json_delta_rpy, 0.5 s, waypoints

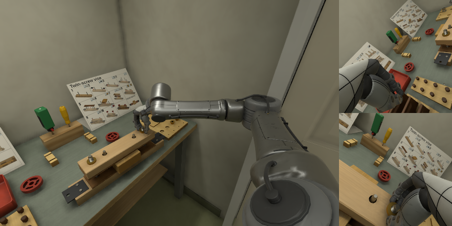R 680 -362 948, 0 2 -100, 99 12 1, 27, tips 15 28 134, 26 70 135, 7 71 136, -11 46 60. L 573 239 1053, 0 0 -100, -94 34 0, 0, tips 18 -45 134, 26 -55 135, 6 -53 135, -11 -45 65. Base. Head -40 31. Camera 124 -58 1419, 65 -55 -52, -64 -76 0

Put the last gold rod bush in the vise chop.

{"right": {"position": {"x": 0.0, "y": 0.1, "z": 0.4}, "grip": 0.30, "thumb": {"thumb_x": -0.3, "thumb_y": -2.6, "thumb_z": 0.2}, "index": {"index_x": 0.1, "index_y": 2.1, "index_z": 0.2}, "middle": {"middle_x": 0.0, "middle_y": 2.0, "middle_z": 0.3}, "ring": {"ring_x": 0.1, "ring_y": -1.2, "ring_z": 1.1}}, "left": {"position": {"x": 0.0, "y": -0.2, "z": 0.0}, "thumb": {"thumb_x": 0.3, "thumb_y": -2.9, "thumb_z": -1.0}, "index": {"index_x": -0.5, "index_y": 1.8, "index_z": -0.9}, "middle": {"middle_x": 0.0, "middle_y": -0.1, "middle_z": -0.5}, "ring": {"ring_x": 0.0, "ring_y": -0.3, "ring_z": 0.0}}, "base": {"forward": 0.1, "left": -0.2, "turn_left": 0.0}, "head": {"pan": -0.1, "tilt": 0.0}}
